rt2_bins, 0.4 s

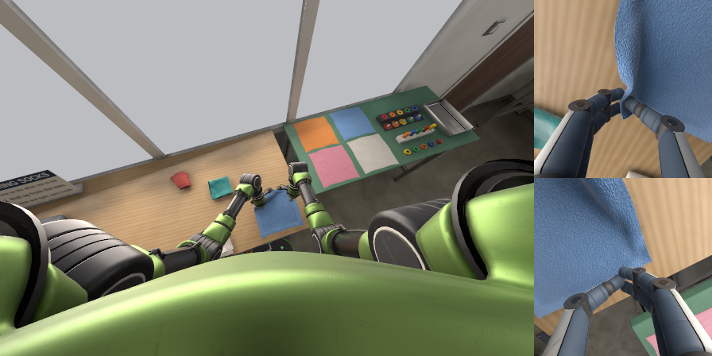R 412 -163 861, 17 4 -98, 98 -9 17, 0, tips 0 -7 144, 12 3 146, -12 3 146. L 379 18 860, 17 4 -98, -88 -44 -17, 0, tips 0 11 145, 12 -7 147, -12 -6 147. Base. Head -5 66. Camera 91 -6 1821, 41 -4 -91, -9 -100 0

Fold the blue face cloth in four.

0 138 131 126 126 140 139 182 128 108 129 128 146 129 128 147 129 128 128 128 128 128 128 255 128 128 128 128 128 128 128 128 128 128 128 128 128 128
